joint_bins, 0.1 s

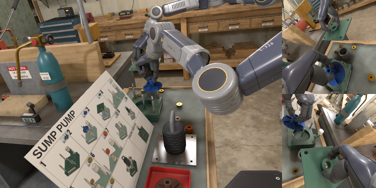R joints 59 86 -95 66 111 -53 -40, 594 -339 182, 0 0 -100, 78 63 0, 34, tips 15 21 124, 24 71 125, 5 70 125, -10 43 56, -22 41 51. L joints 1 65 -66 72 48 -67 16, 542 -125 178, 0 0 -100, -68 73 0, 13, tips 15 -33 124, 23 -59 125, 6 -63 125, -10 -43 56, -22 -42 51. Torso joints 605. Base. Camera 441 638 546, 18 -85 -49, -98 -12 -15

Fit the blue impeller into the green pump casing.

128 128 128 128 128 128 128 53 128 128 128 128 128 128 128 128 128 128 128 128 128 128 128 124 129 130 113 132 135 118 0 128 126 127 128 129 128 127 129 127 128 128 128 128 128 128 128 128 128 128
